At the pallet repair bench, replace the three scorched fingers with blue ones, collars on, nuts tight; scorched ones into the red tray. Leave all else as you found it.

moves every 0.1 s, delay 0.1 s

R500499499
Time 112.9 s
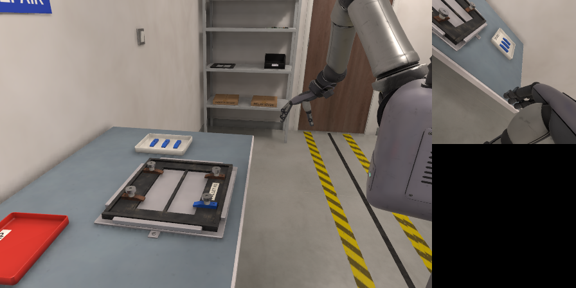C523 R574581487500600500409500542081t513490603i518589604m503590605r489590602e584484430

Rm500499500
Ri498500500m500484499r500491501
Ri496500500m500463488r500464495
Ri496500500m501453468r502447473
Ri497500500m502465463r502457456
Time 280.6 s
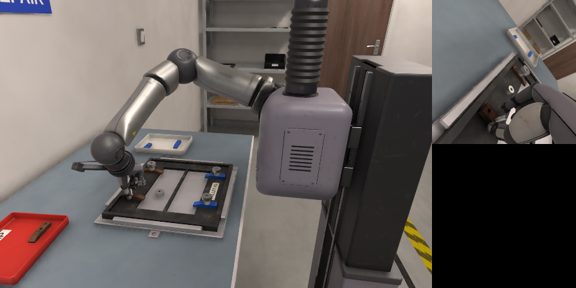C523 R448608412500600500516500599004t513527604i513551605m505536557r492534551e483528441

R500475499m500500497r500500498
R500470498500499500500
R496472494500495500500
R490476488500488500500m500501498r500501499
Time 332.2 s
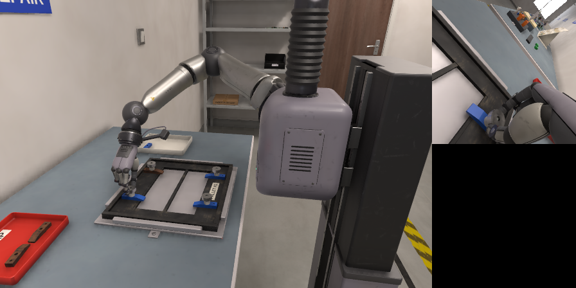C523 R447604412500600500479500402010t513524604i512555605m506538553r491536547e502530478

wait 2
R501499499500500500500
R501499499500499500500t502508498i501491498
R501499500500497500500t500501500i500499500
R501499500500494500500t500499500i500501500
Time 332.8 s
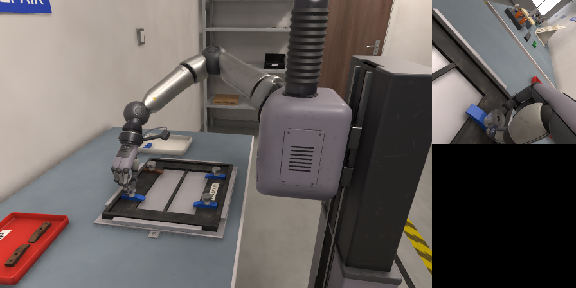C523 R447604412500600500478500403011t513523604i512555605m506538553r491536547e502529478

R501499499500490500500t500497500i500502500
R501500499500482500500t500496500i500503500
R500500499500470500500t500495500i500505500m500499502r500499502
R500500499501456500500m500499505r500499504
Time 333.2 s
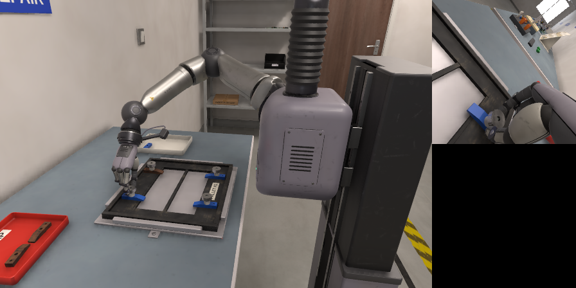C523 R448604412500600500487500401015t513521604i512559606m506538553r491536547e501531478

R500499499500443500500i500502499r500499505
R500499498500434500500m499500505r500499505
R501499498499429500500m499500505r500499504
R501499498500427500500
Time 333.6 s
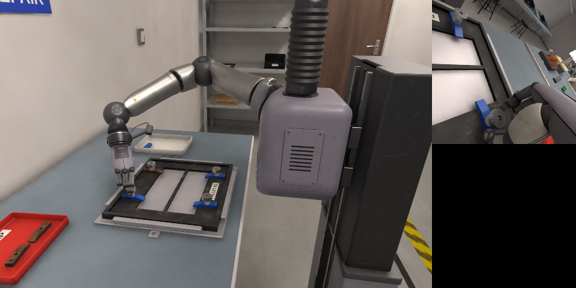C523 R447604413500600501541501409020t512517604i512562605m506537558r491534553e493537471

R502499498500426500500m500500502
R501499499500426500500m500500501
R501499499500426499500
R501498499501426499500
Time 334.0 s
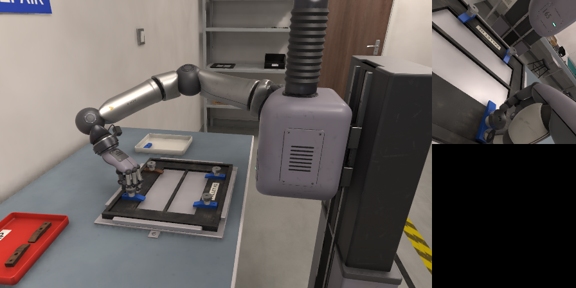C523 R447604412499600500594501466020t512517604i512562605m505537562r491534555e484541456

R501498498501426500500e493480463
R501498499501426500500e498470468
R501498500501426500500
R501499500501426499500
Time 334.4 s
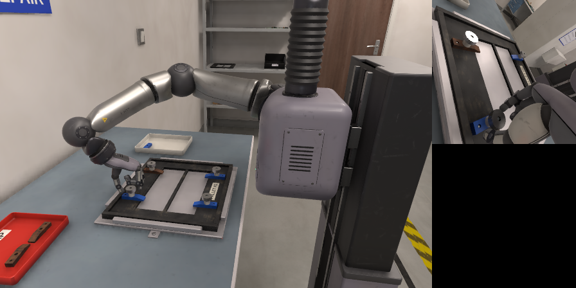C523 R447604412499600499589501545020t512517604i512562605m505537562r491534555e481537444

R501499500500426499500
R501499500500426499500
R501499499500426500500
R501499499500426500500
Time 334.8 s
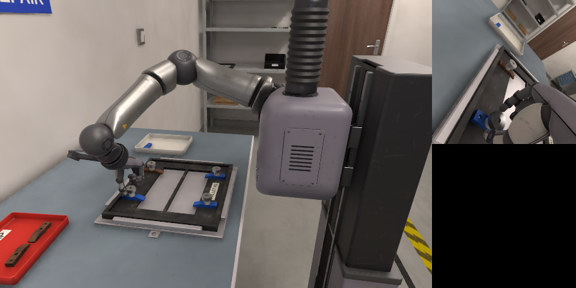C523 R447604412500600499529501596020t512517604i512562605m505537562r491534555e483528442

R501499499500426500500
R501499499501426500500
R501499499501426500500
R501499498500426500500
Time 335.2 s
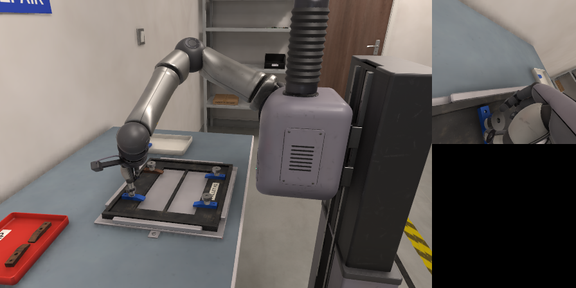C523 R447604413500600499450501587020t512517604i512562605m505537562r491534555e488521450

R502499499500426500500
R502499499500426500500
R502499499500426501500
R501499499500435501500e529502534
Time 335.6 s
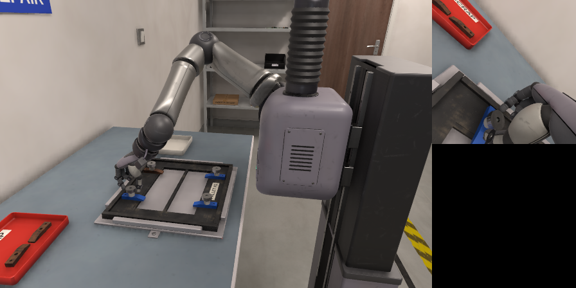C523 R447604412501600500403501524020t512517604i512562605m505537562r491534555e497519465

R500498499500451501500
R500498499499469501500
R500498498499484501500
R500499498
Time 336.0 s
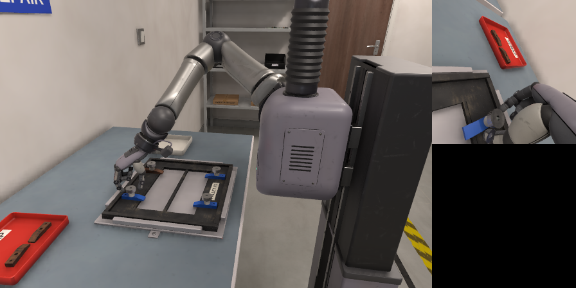C523 R448604413500600500407501464020t512517604i512562605m505537562r491534555e504519473

hold
hold
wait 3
R500500499501501500500t500505500i500496500
R501500499501503500500
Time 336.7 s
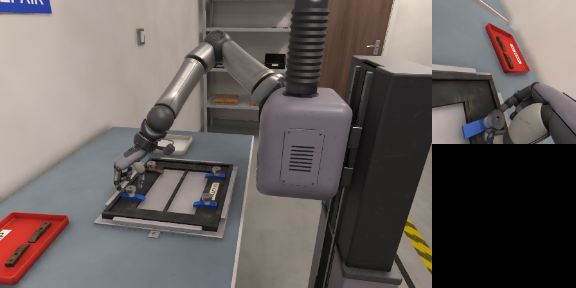C523 R447603412500600500409500459020t512517604i512562605m505537562r491534555e505519474

R501500499501504500500t500505500
R501499499500505500500t500504500i500496500
R500499499500505500500t500504500
R500499499500505500500t500499500i500496500
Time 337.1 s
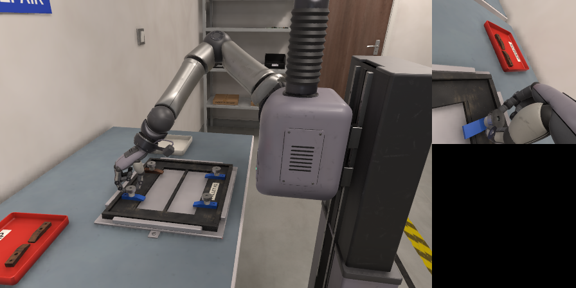C523 R448604412500600500408500462013t513522605i512559605m505537562r491534555e505519474

R500499499500507500500t500500499i501500500
R500500499500510500500t501508498i501494499
R500500499500518500500t502516495i502487496m500500497r500500498
R500500499500528500500t502520494i502482494
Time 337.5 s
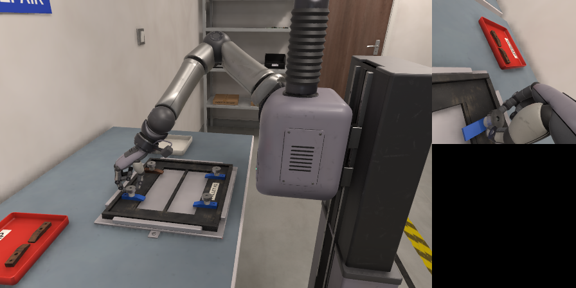C523 R447604412500600500405500469011t512523604i513557605m505537562r491534555e504519473

R500499498500543500500r500500497
R500499499500555500500m500500497e474500469
R500499499500564500500r500500498
R500499499501568501500t503519494m500500497r500500498
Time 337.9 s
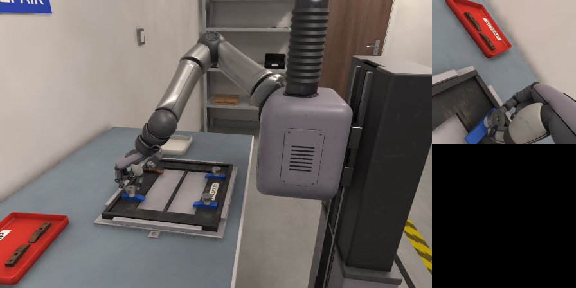C523 R448604412501600500400501508009t512524604i513555605m505537558r491534552e499519468

R500500499501569501500
R500499499501569500500m500500498r500501498
R500499499501569500500
R500500499501569500500m500500498r500501498
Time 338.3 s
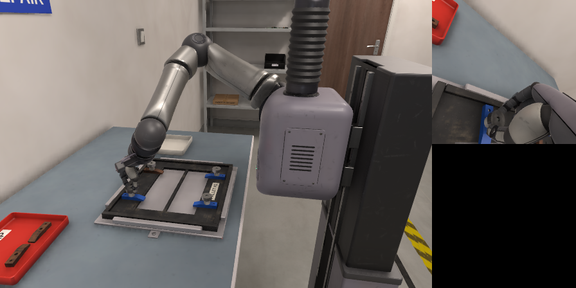C523 R448604412500600499432501573009t511524604i513555605m505537555r491534550e490520454

R500500499501570500500
R500499499500570500500
R500499500500570500500m500501499r500501499
R500500500500569500500
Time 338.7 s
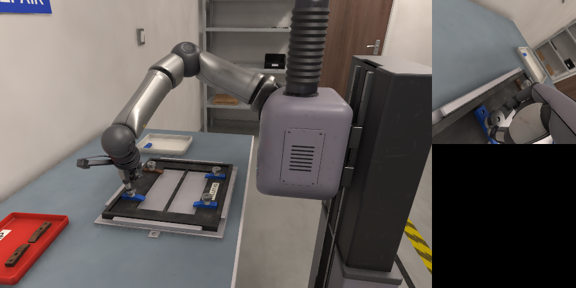C523 R448604412500600500501500600009t511524604i513555605m505537554r491535548e484525444

R500500500500569500500
R500500500500569500500
R500499500500569500500
R500499500500569500500
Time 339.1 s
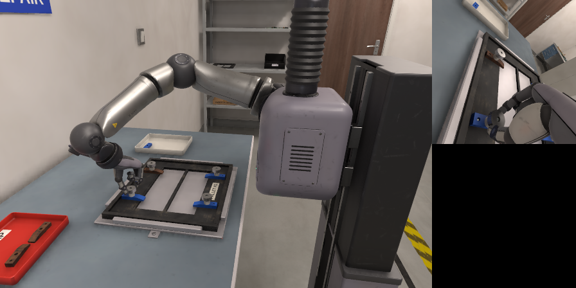C523 R448604412500600500562500578010t511524604i513555605m505538553r491536547e481532441

R500500500500569500500
R500499500500570500500
R500500500500570500500
R500499500500568499500e516505544
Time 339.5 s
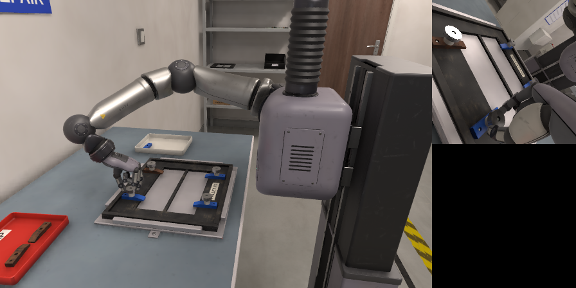C523 R447604412499600500600501505010t511524604i513555605m505538553r491536547e482536447

R500499500500558499500
R501499500499548500500e517504538
R501499500500539500500
R501499499500535501500e516502529
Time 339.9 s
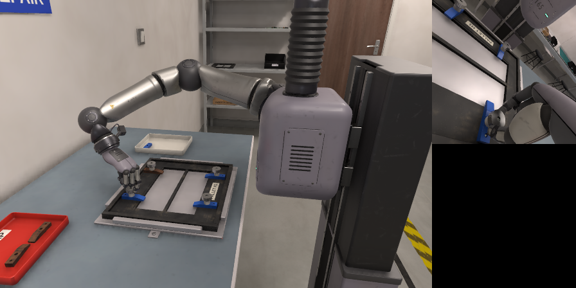C523 R447604412500600500581500442009t511524604i513555605m505538553r491536547e486537459

R501499499500533500500t506519493
R500499499500532500500e517501525
R501499500500532500500
R501499499500532500500
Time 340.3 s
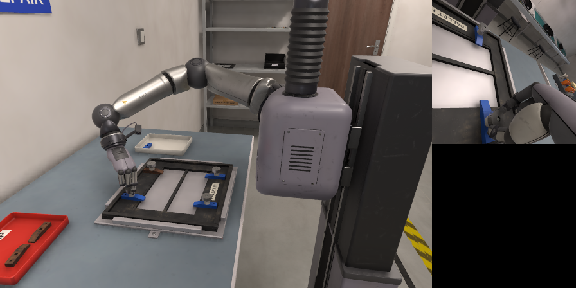C523 R447604412500600500554500416009t511525604i513555605m505538553r491536547e491537468

R501499499499533501500
R501499499499532501500
R501499499500527500500
R500499499500520500500
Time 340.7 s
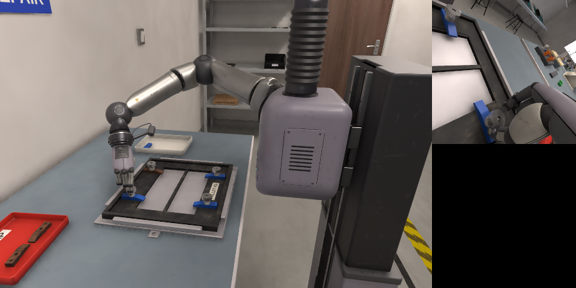C523 R448604412500600500522500402009t510525604i513556605m505538553r491536547e497535474

R500499499500512500500
hold
Rt508519494
hold
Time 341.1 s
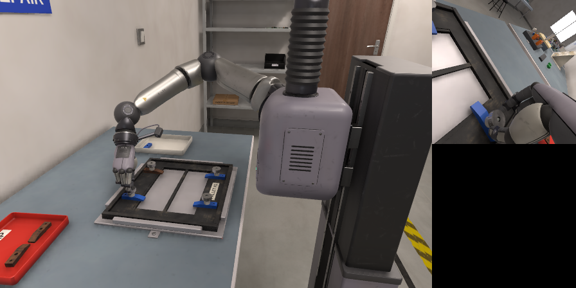C523 R448604412500600500504500400009t509525604i513556605m505538553r491536547e499534476

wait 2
Rt509519494
hold
R499499499
hold
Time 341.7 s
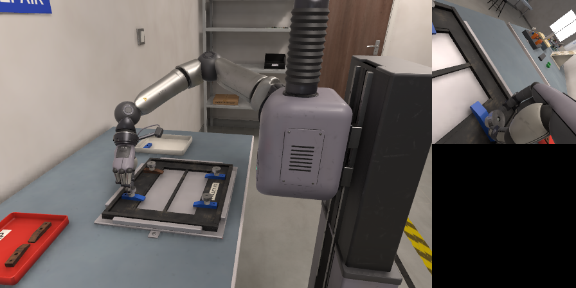C523 R448604412500600500504500400010t510524604i513556605m505538553r491536547e499534476

Rt509519494i502484495
hold
hold
Rt505510498i501491498
